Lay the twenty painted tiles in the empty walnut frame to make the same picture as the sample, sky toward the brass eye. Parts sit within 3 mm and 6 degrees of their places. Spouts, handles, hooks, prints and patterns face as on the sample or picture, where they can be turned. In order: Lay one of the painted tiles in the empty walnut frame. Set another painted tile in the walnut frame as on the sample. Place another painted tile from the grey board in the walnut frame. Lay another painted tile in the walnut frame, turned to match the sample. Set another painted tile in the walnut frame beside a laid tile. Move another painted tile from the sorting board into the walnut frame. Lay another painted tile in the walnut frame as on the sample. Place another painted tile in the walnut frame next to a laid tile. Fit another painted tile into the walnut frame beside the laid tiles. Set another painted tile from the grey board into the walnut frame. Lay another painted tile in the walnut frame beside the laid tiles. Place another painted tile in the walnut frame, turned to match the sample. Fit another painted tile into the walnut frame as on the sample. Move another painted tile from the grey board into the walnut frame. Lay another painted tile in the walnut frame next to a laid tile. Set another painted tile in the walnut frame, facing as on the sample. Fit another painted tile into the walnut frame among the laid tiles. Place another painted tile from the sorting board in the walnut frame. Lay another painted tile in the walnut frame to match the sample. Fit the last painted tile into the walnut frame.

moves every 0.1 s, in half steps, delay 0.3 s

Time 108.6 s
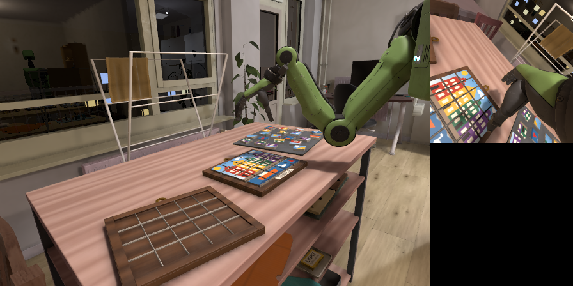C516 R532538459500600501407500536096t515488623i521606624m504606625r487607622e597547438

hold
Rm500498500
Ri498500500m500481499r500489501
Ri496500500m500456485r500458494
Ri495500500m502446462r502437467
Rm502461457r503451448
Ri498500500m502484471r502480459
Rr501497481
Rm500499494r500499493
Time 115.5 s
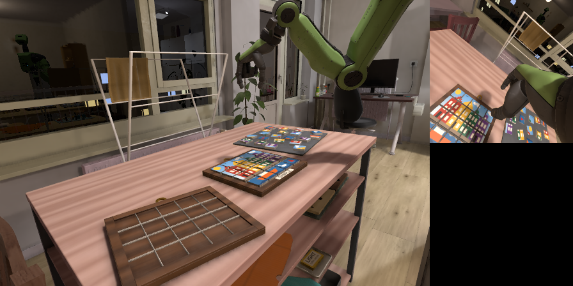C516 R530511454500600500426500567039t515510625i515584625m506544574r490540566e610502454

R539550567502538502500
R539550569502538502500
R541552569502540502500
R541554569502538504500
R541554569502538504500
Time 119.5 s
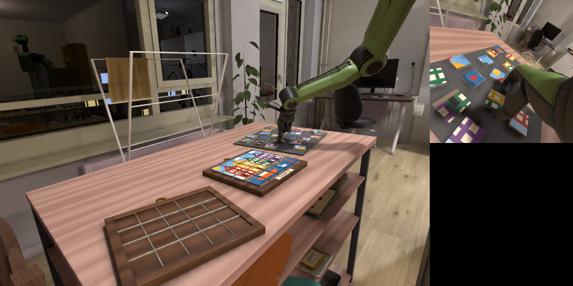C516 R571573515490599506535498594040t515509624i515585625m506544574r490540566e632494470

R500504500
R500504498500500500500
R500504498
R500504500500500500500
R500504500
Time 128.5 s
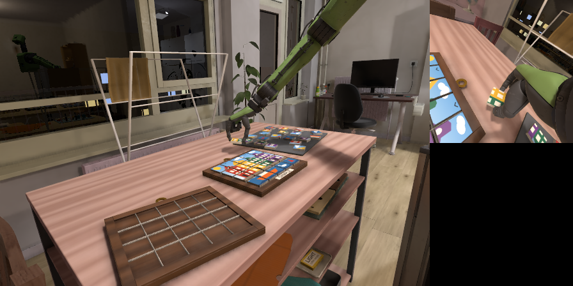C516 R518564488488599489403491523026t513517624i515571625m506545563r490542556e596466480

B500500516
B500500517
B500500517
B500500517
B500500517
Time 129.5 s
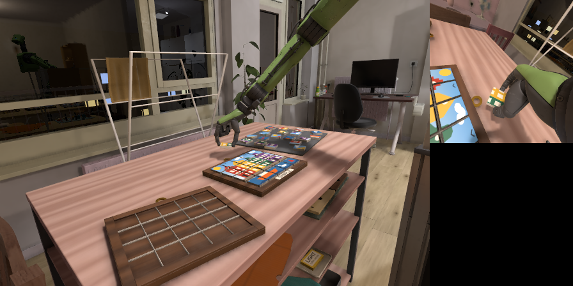C516 R506564473489599488401491511026t513516624i515571625m506545563r490543556e584466474

B500500517
B500500517
B500500516
B500500515
B500500514
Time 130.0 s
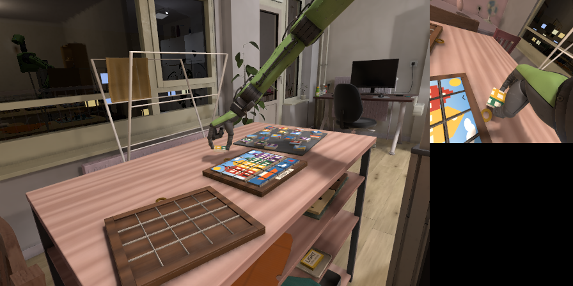C516 R500564464490599487401491505027t512516624i515571625m506545563r490543555e578466470

B500500514
B500500512
B500500511
B500500509
B500500508
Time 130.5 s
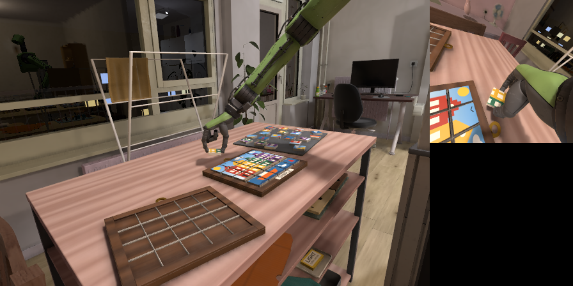C516 R495564456491599487400491500027t512516624i515571625m506545563r490543555e573466467

B500500507
B500500506
B500500504
hold
hold
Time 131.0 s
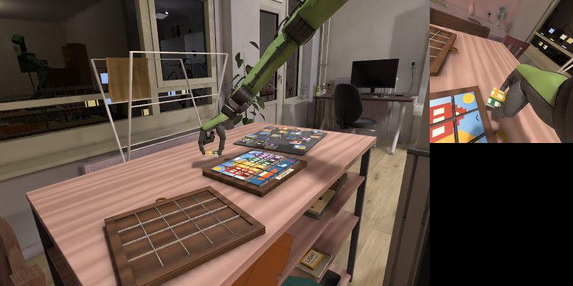C516 R492564451491599486400491496027t512516624i515571625m506545563r490543555e570466465

hold
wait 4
Rt502513498
hold
hold
hold
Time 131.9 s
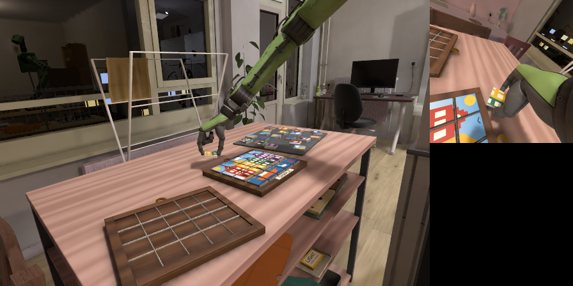C516 R492564450491599486401491496027t512516624i515571625m506545563r490543555e570466464

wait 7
B499500498
B496500488
B492500473
R504500504 B487501456
B483501443
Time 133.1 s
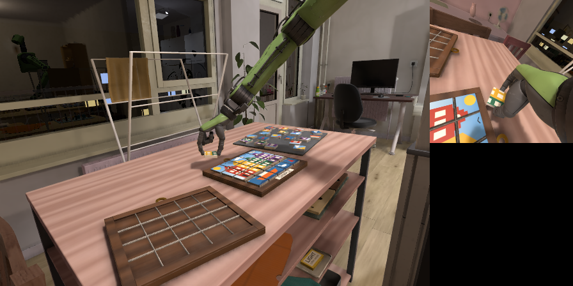C516 R493564452491599486400491497026t513517624i515571625m506545563r490543555e571466466

R504498506 B480501435
R502498504 B478501430
B477502427
B478501428
B480501436
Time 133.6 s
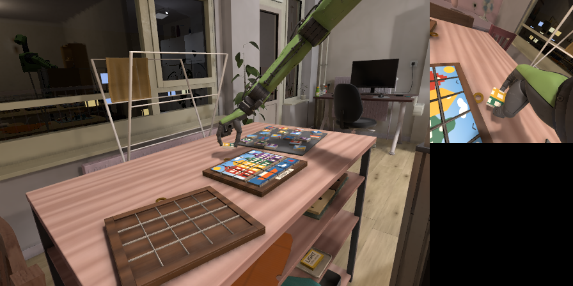C516 R516564483489599488402491515026t513517624i515571625m506545563r490543555e599466483

B483501446
B487501457
R496498496 B492500473
R496498494
R494500494 B500500503
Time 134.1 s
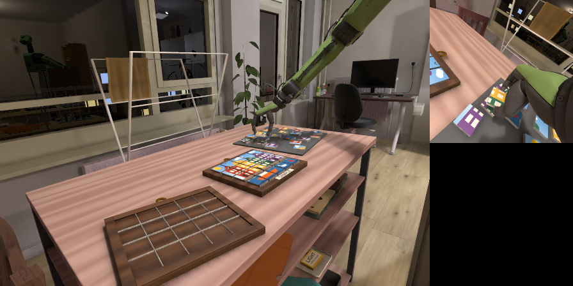C516 R554564516486599491408491538026t513517624i515571625m506545563r490543555e632466496

R496500496 B501500513
B501500523
R500498498 B501500533
B502500541
B503500549
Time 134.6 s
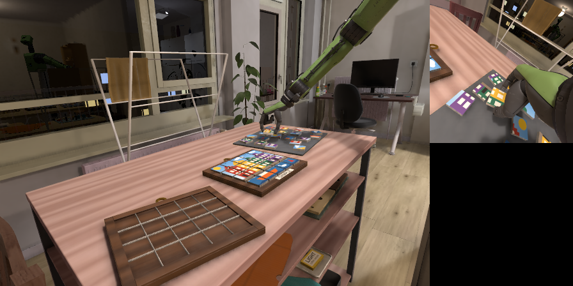C516 R556564516486599491408491539026t513517624i515571625m506545563r490543555e631466495

B503500556
R498500496 B503500564
B504501569
B504501574
B504501577
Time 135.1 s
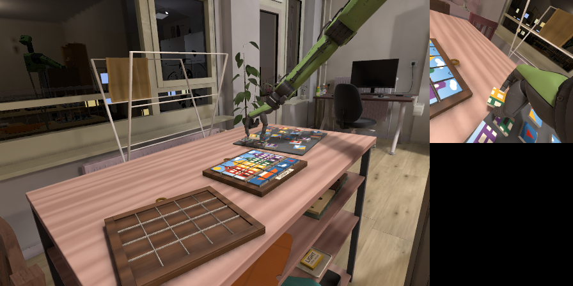C516 R534564496488599489403491522026t513517624i515571625m506545563r490543555e610466488

B505501581
B505501583
R500498498 B505501583
R500498498 B504501583
B504501582
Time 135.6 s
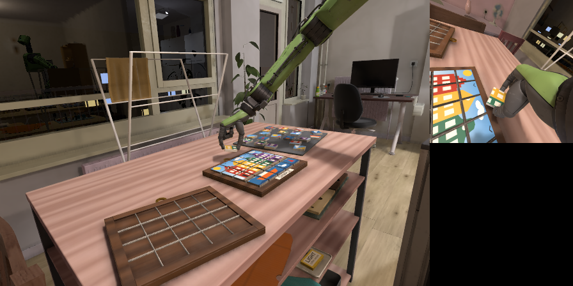C516 R503564450492599486401491491026t513517624i515571625m506545563r490543555e580466468

B504501580
B504501576
B504501571
B504501566
B503501559
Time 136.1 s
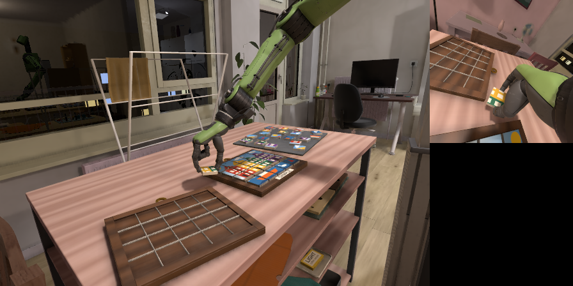C516 R488564400497599484408491462026t513517624i515571625m506545563r490543555e556466440

R500500502 B502501552
B502501545
B502501537
B501500528
R500500502 B501500518
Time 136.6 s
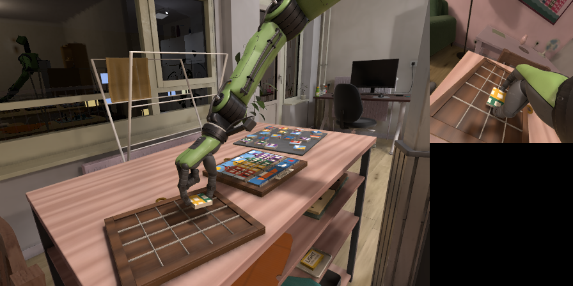C516 R487564366500599484417491445026t513517624i515571625m506545563r490543555e545466417

B500500509
R500498504
hold
hold
R500500498
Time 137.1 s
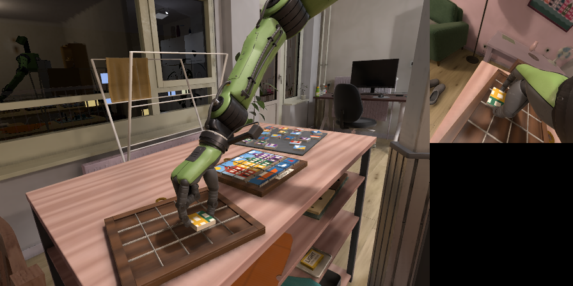C516 R488564353501599484421491439026t513517624i515571625m506545563r490543555e543466410

hold
hold
hold
R487498511500502502500
R470498524500506502500
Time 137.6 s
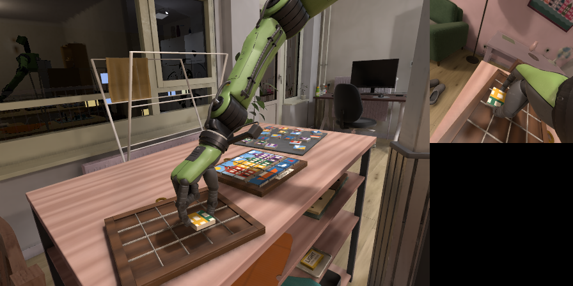C516 R488564353501599484421491439026t513517624i515571625m506545563r490543555e543466410

R449498546500512504500
R439500565500516504500
R448500562500514504500
R469502544500510502500
R488502523
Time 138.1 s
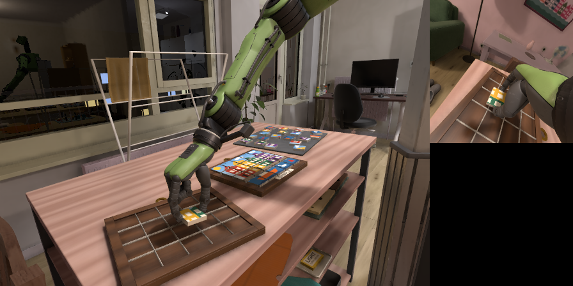C516 R480564360498599484418489444026t513517624i515571625m506545563r490543555e543467409

R497502508
hold
hold
hold
hold
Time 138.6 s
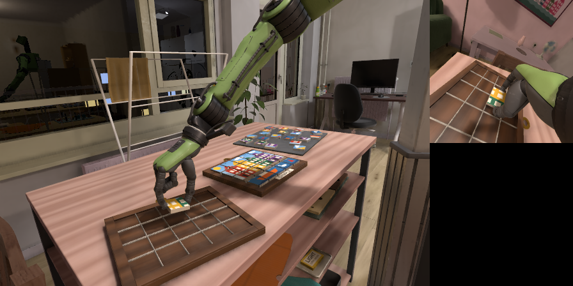C516 R474564368496599484415488449026t513517624i515571625m506545563r490543555e544469408

R500500502
R498504504500500502500
R497510508
R499516508498502504500
R498522506
R500524502500502504500
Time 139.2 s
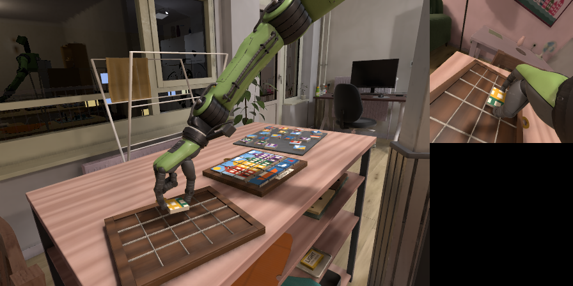C516 R474566369495599484415487449026t513517624i515571625m506545563r490543555e544470407

R500516500500502504500
R502510498
hold
R500502500
hold
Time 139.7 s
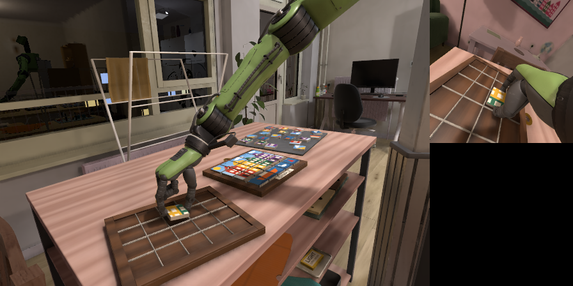C516 R474570370492598484415485450026t513517624i515571625m506545563r490543555e547476404

hold
hold
R500502502498500500500
R500506502496498500500
Rt500512498
hold
